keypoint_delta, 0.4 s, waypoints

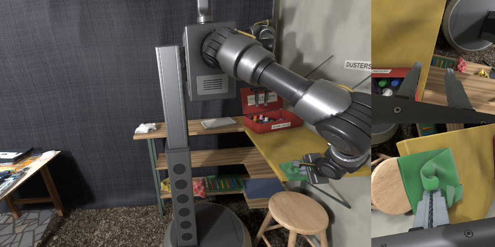R 454 522 690, -1 65 76, 0 -76 65, 3. L 384 302 1004, 0 100 0, -100 0 0, 36. Base. Camera 548, -3 36 93, 100 8 0

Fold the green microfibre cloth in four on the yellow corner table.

R498500499501496503501503497 L500500500 B500500500
